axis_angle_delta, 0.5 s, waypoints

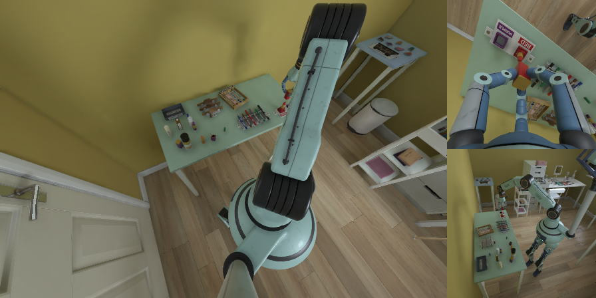R 241 -567 158, -1 -2 -100, 28 96 -2, 21, tips 0 -17 146, 16 9 146, -17 10 146. Base. Camera 17 164 744, 34 -33 -88, -70 -72 0

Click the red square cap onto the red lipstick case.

position: -0.3 -0.5 -1.6; rotation: 0.56 0.51 -0.65 0.8; gripper: 0.6; thumb: 0.0 1.3 -0.6; index: -2.2 -0.8 -1.3; middle: 2.2 -0.8 -1.2
base: 0.0 0.0 0.0
